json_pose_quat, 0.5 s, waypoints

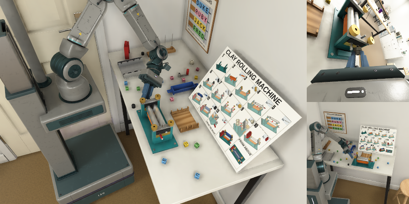R 325 -268 74, -62 -62 -48, -67 10 74, 15. Camera 24 -933 796, 32 62 -72, 89 -46 0
{"arm": {"position": [0.325, -0.268, 0.074], "rotation": [0.508, 0.671, -0.538, -0.053], "gripper": 0.015}}

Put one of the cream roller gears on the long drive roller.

{"arm": {"position": [0.324, -0.278, 0.074], "gripper": 0.000}}
